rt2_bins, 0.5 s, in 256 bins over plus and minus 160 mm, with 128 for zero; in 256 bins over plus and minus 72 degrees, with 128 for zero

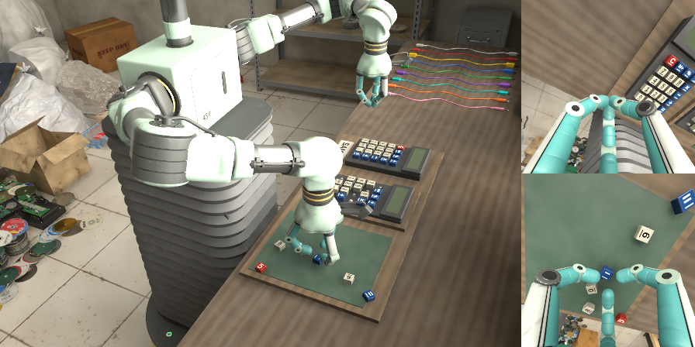R 491 -235 40, 0 0 -100, -15 -99 0, 26, tips 0 -21 132, 18 11 133, -18 10 133. L 425 315 122, 0 0 -100, 88 -48 -1, 0, tips 0 9 146, 6 -2 146, -7 -3 146. Base. Camera 769 -892 744, -43 70 -57, 88 47 -8

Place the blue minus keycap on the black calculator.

0 127 129 116 128 128 127 208 128 128 128 128 128 128 128 128 128 128 128 128 128 128 128 254 128 128 128 128 128 128 128 128 128 128 128 128
